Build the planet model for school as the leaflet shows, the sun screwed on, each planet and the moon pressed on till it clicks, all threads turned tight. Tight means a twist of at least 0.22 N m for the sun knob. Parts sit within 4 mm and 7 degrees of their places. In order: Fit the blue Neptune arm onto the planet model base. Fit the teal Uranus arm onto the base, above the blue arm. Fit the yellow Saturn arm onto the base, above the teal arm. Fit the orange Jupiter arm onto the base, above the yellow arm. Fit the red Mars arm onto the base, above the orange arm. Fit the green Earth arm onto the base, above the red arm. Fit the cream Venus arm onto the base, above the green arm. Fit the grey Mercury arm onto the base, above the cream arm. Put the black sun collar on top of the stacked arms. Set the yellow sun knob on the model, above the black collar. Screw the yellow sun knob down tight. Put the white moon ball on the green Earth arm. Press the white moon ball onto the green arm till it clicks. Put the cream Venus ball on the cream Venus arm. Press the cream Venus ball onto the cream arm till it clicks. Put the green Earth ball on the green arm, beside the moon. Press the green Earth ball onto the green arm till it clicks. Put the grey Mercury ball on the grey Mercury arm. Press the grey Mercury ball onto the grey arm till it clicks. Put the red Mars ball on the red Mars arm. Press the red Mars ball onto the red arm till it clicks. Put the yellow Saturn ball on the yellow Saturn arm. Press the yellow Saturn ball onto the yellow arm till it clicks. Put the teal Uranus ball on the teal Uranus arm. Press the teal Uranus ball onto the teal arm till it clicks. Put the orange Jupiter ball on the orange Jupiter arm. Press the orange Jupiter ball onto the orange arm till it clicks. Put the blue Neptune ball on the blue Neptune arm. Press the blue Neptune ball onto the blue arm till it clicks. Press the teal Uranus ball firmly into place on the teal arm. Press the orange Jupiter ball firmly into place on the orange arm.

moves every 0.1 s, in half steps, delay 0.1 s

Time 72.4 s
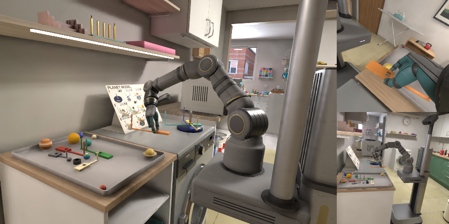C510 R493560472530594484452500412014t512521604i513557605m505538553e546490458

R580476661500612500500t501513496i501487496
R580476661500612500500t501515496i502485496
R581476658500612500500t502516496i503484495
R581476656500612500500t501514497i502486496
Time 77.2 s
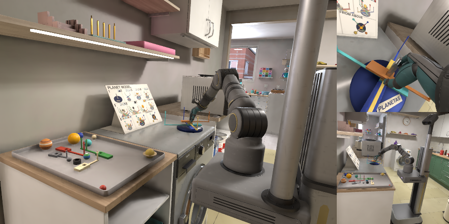C510 R540572571467594496487500599017t512519604i513558605m505538553e564502473

R500500500t500495500i500505500m500500501
Ri500505500m500499505
Ri500504500
Rm500500505
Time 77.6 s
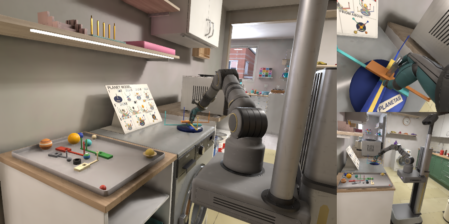C510 R540572571467594496487500599023t512515604i513563605m505537555e564502473

Ri500501500m500500505
hold
R499490498m500499503
R498476499
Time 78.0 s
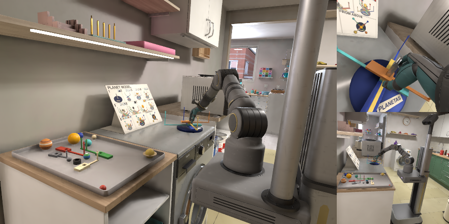C510 R540572571467594496487500599024t512514604i513564605m505537561e564502473

R498452501m500500501
R498432501
R496412499
R492400494500502500500
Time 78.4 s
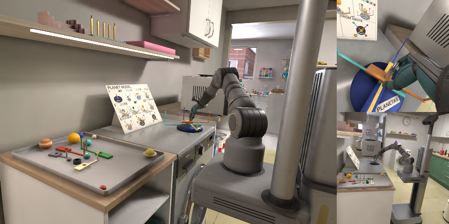C510 R540564571467594496487499599024t512514604i513565605m505537562e563499471

R472406481498504501500
R450420466498508501500
R419446443498512501500
R396468428500514500500i500501500
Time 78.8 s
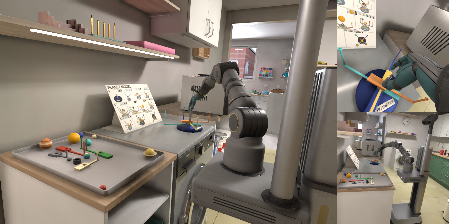C510 R535550568467594497489500599024t512514604i513565605m505537562e559492465

R386486421499516498500
R391494423499514498500
R413498438500512500500
R437498457500508500500
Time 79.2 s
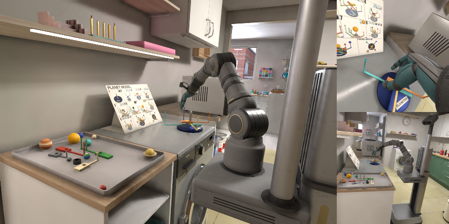C510 R518548556467594499498500600025t512514604i513565605m505537562e551485454

R464498474
hold
hold
hold
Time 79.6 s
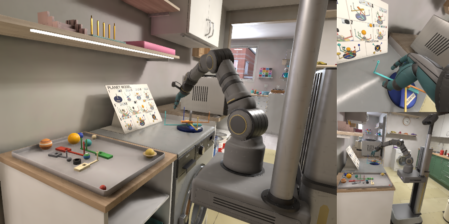C510 R512547552467594500500500600025t512514604i513565605m505537562e549484452

hold
hold
B501507500
B503520500
B505535500
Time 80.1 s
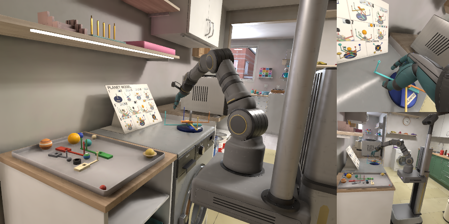C510 R511548550467594500500500600025t512514604i513565605m505537562e547484449

B507547500
B508556500
B509562500
B509563501
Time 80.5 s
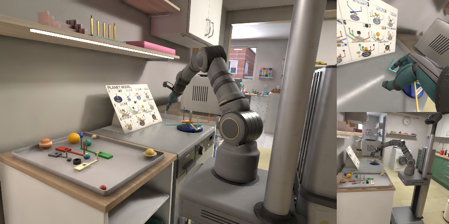C510 R497547531467594500500500600025t512514604i513565605m505537562e534484431

B508560501
B507553500
B506542500
R501502504 B504529500
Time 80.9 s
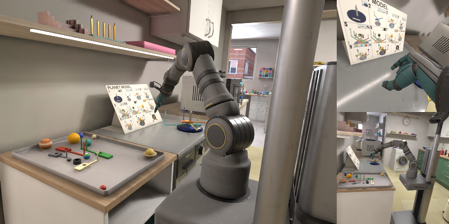C510 R483547513467594500500500600025t512514604i513565605m505537562e521484413

B502515500
hold
hold
hold
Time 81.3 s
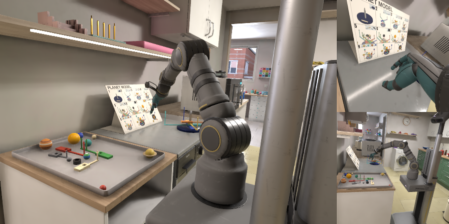C510 R481548510467594500500500600025t512514604i513565605m505537562e518485410

hold
R488502493500502500500
R475506482500504500500
R447512464500508500500
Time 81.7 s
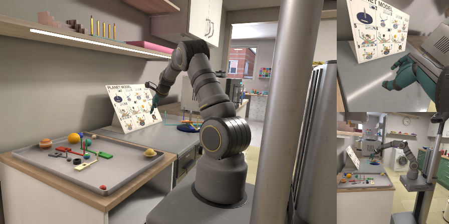C510 R480548510467594500501500600025t512514604i513565605m505537562e518484410

R422518446500510500500
R396526428500514500500
R378530414500516500500
R368532407500518500500
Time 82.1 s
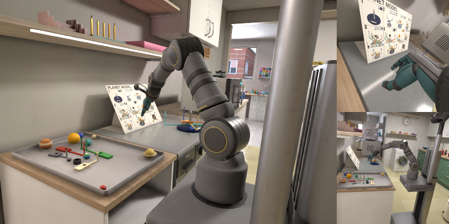C510 R466551500467594502508500600025t512514604i513565605m505537562e510484403

R363532404500520500500
R360532402500520500500
R360532402501520502500
R360534402501520502500
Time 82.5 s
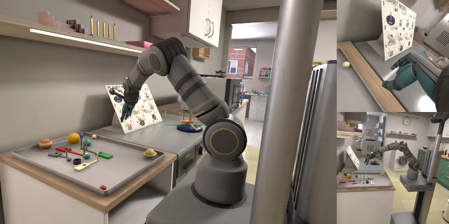C510 R444557485467594506518500598025t512514604i513565605m505537562e496490391

R360532402502520501500
R360534402502518499500
R362534402500518500500t501499500i500501500
R365536403500518500500
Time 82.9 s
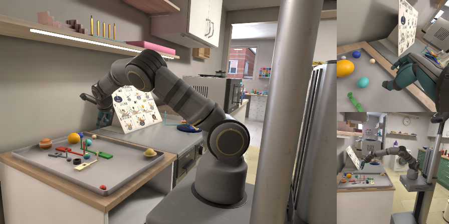C510 R422562469468594510528500596025t512513604i513565605m505537562e484502382

R368536407501518502500t500499500
R383540417501516502500
R405540432501514502500
R436536453
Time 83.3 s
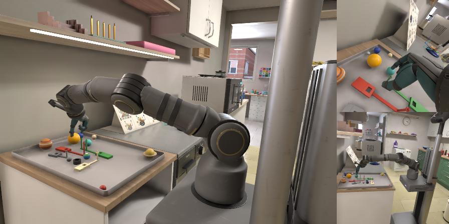C510 R403568456469594513538499593026t513513604i513566605m505537562e477518383

R464528472
R482518488
hold
hold
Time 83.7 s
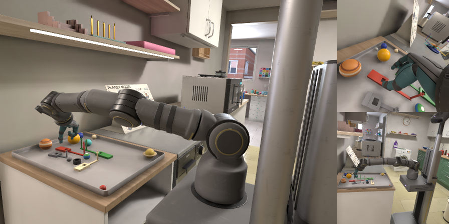C510 R398572452469594514539499592026t513513604i513566605m505537562e475524386

R500500500
hold
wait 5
R503498503
hold
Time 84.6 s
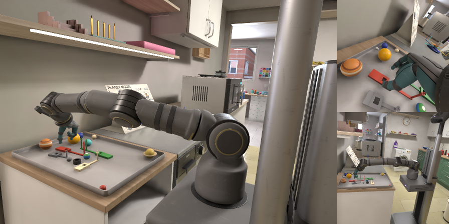C510 R398572452469594514539500592026t513513604i513566605m505537562e475524386

hold
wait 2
R501506502
R501514502500502500500
R502528501
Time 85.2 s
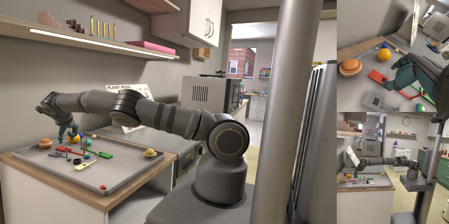C510 R398572452469594514539500592026t513513604i513566605m505537562e475524386

R502540501t500502500i500498500
R502546501t500505500i500496500
R502544501498500501500t500502500i500498500
R501534502t500504500i500495500
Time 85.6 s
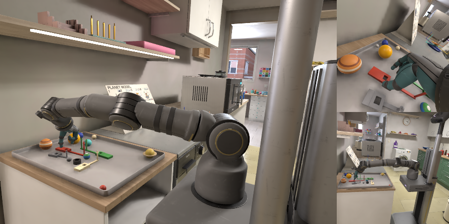C510 R398578452469594514540500592022t513515604i513564605m505537562e475527386

R502524501t500504500i500495500
hold
Rt500504500i500495500
Rt500504500i500495500
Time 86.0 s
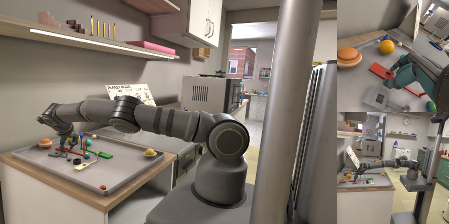C510 R398582452469594513540500592017t513519604i513559605m505537562e475528386

Rt500504500i500495500
Rt500503499i500496499
R500500500t500510497i501490497m500500498
Rt501516495i502484494m500500497
Rt501517495
R501494502t502518495i503484495m500500497
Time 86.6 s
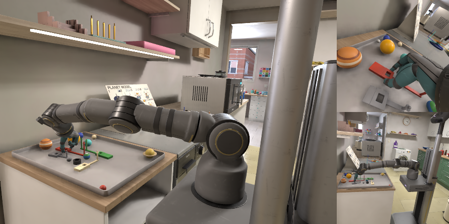C510 R398582452469594513540500592013t513521604i512556605m506537560e475528386

R501484502
R503466503m500500497
R505442503500496500500
R519422508502486499500
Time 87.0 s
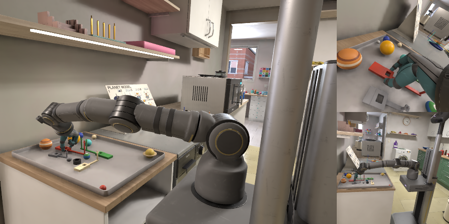C510 R398580452468594513540500592013t513521604i514556605m506537557e475526386

R540410516500472500500m500500498
R569408527500452500500
R601416537499430498500
R621428544499416498500m500500498
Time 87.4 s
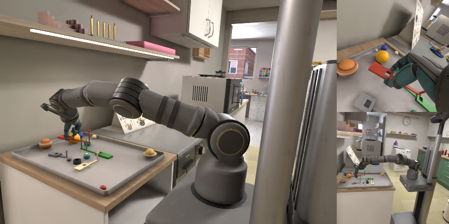C510 R404566455466594508524500597013t513521604i514556605m506537555e481506380

R630442544499410498500
R627446543499410498500
R621444543500412500500
R614440540501416502500
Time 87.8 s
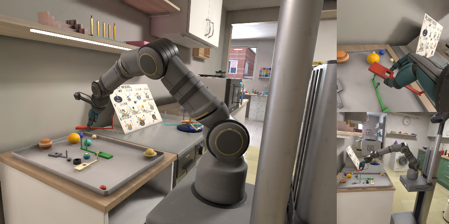C510 R424557462468594491477501597013t513521604i514556605m506537553e503484391

R592446536502428501500
R569456525502446501500
R540474516501466502500
hold
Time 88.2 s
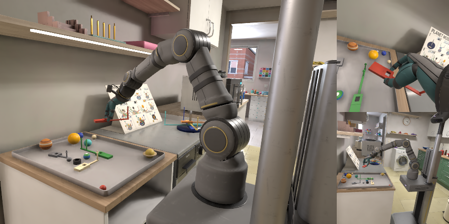C510 R439549466473594481443500582013t513521604i514556605m506537553e518479400

hold
hold
hold
hold
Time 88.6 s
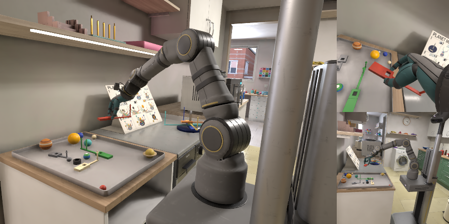C510 R440548467473594479439500579013t513521604i514556605m506537553e519479401

hold
hold
R500502500
hold
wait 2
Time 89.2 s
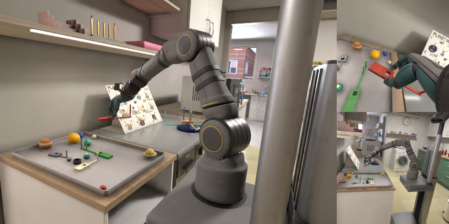C510 R440549467473594479439500579013t513521604i514556605m506537553e519480401

Rt503517496m500501499
B500496500
B499488500
B498477500
B498468500
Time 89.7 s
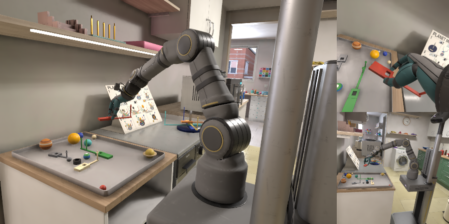C510 R441549469473594479439500579013t514521604i514556605m506538552e521480405

B497459500
B497450500
B496443500
B496437500
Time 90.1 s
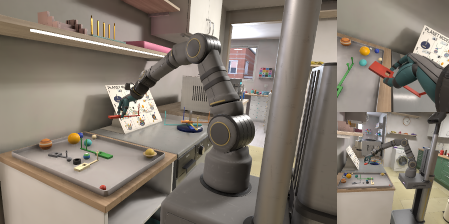C510 R451549484473594479439500579013t514521604i514556605m506538552e531480422

B495433500
B495429501
B495427501
B495427500
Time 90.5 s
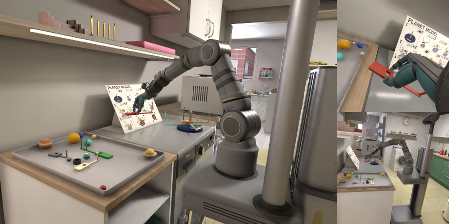C510 R466549508473594479439500579013t514521604i514556605m506538552e547480446

B495428500
B495431500
B495434500
B495440500
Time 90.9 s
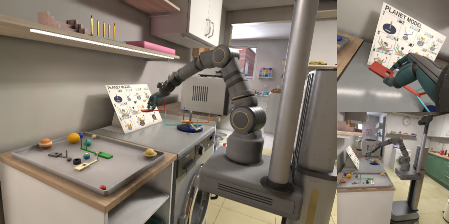C510 R482549533473594479439500579013t514521604i514556605m506538552e562480470

B496446500
B497454500
B498462500
B498472500
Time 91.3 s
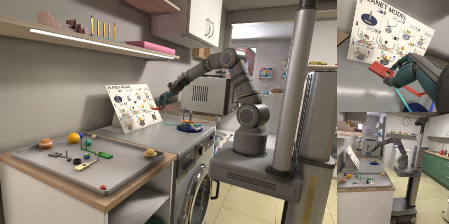C510 R494549551473594479439500579013t514521604i514556605m506538552e573480487

B499482500
B499492500
hold
hold
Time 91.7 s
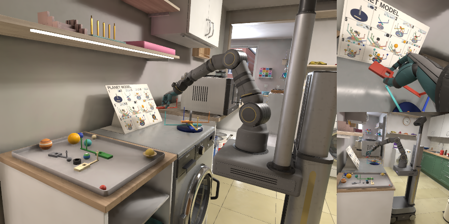C510 R497549557473594479439500579013t514521604i514556605m506538552e575480491

hold
hold
R510500506500492500500
R523500510500482500500
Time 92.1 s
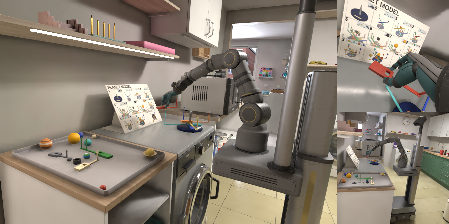C510 R497549556473594479438500579013t514521604i514556605m506538552e575480491

R549500520500464500500
R574498530500446500500
R597498541500428500500
R614498547498414501500
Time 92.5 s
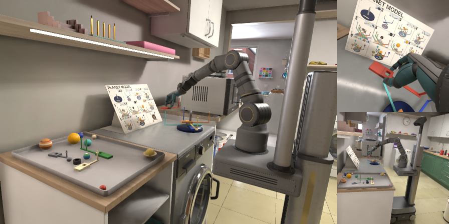C510 R507549560480594473421500561013t514521604i514556605m506538552e580481496

R623498550499406502500
R627498551499404502500
R622498547498410501500
R610500541498420501500
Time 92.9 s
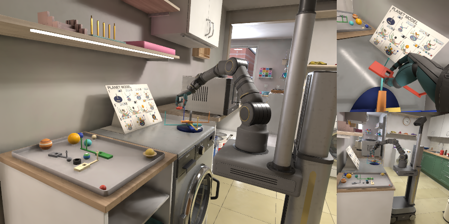C510 R526548567494594467401500515013t514521605i514556605m506538552e584490511

R587500531498438499500t500517495
R561502521498456499500
R534502510499474498500
R516502504
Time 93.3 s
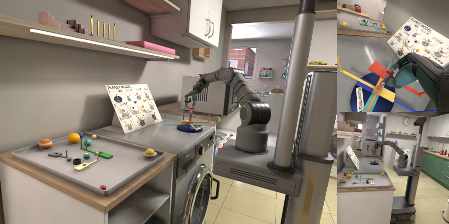C510 R538548572504594466401500487013t513522604i514556605m506538552e585500520

R506500500
R502498501500498500500
hold
hold
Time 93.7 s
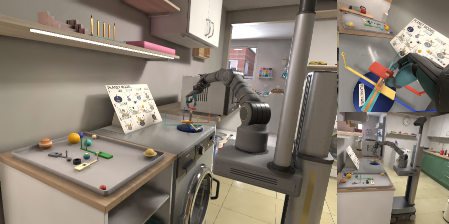C510 R539548572505594466401500484013t513522604i514556605m506538552e585501520

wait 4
R498498499
hold
hold
R498502499499502498500
R498508501t502517495
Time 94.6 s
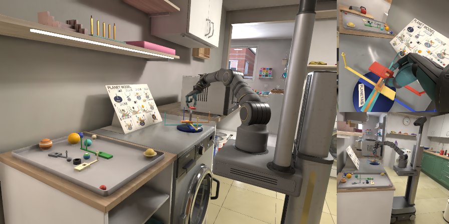C510 R539548572505594466401500484013t513522604i514556605m506538552e585501520

R496518501
R496526501501502498500
R496536501501502498500
R498544501
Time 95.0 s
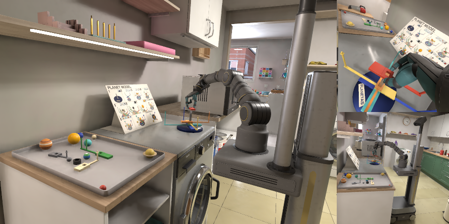C510 R538551572506594466401501485013t513522604i514556605m506538552e584501520

R498556501
R500564500
R500568500
R500568500t502513496i501487496
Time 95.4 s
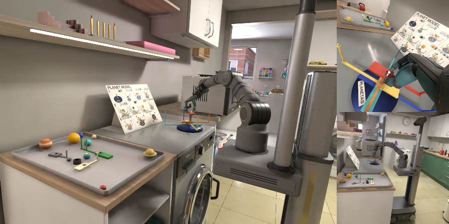C510 R538560572506594466401502486013t513521604i514556605m506538552e584503521

R499556498t500505499i500496499
R500540500t500499500i500501500
Ri500502500
Rt500499500i500502500
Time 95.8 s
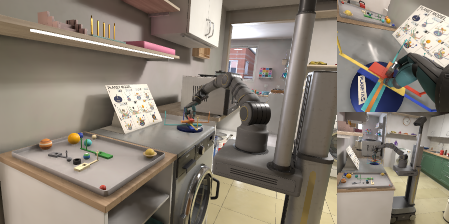C510 R538569572506594466401502486015t513520605i514558605m506538552e584505523

Rt500498500i500502500
Rt500494500i500505500m500500502
Rt500494500i500505500m500499505
hold
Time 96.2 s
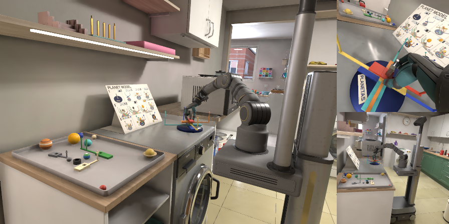C510 R538569572506594467401502486021t513516605i513562605m506538553e584505523

Rt500498500m500500505
Ri500501500m500500505
Ri499501500m500500505
R498498499
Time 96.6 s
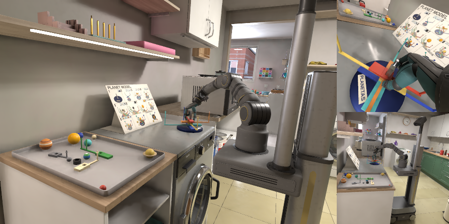C510 R538569572506594467401502486025t513513605i513564605m506537560e584505523

R498490499
R498476501
R500454500
R500432500
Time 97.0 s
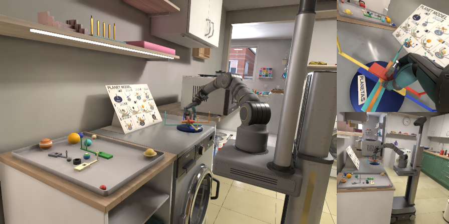C510 R538567572506594467401502486025t513513605i513565605m506537562e584504522

R494414493500506500500
R483406484500512500500
R465416462498526501500
R444434438498542501500
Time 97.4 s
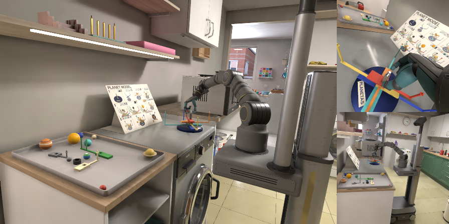C510 R537554571505594467401502490025t513513605i512565605m506537562e585498518

R419458412498560501500
R401478392500574500500
R386492387500582500500
R375498394500586500500
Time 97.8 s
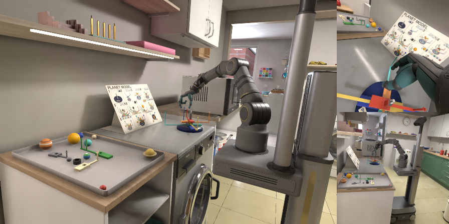C510 R524548557494594466402502521025t513513605i512565605m506537562e585481500

R354500410500588500500
R337500421500588500500
R340500418502582501500
R354498410502574501500
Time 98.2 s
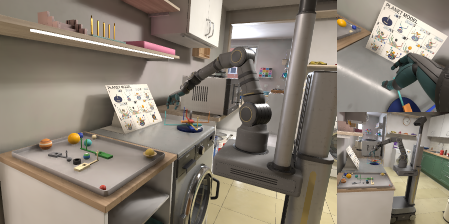C510 R501548543481594472423504564025t513513605i512565605m506537562e580476486

R376496396503568503500i500501500
R401496383503564503500
R422496376505562503500
R446496372504564501500
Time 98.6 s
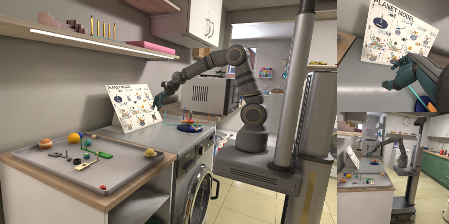C510 R482548527472594481452503588026t513513605i512566605m506537562e572476475

R471494373504566501500
R485494388505562503500
R486494415505550503500
R484496446502534501500
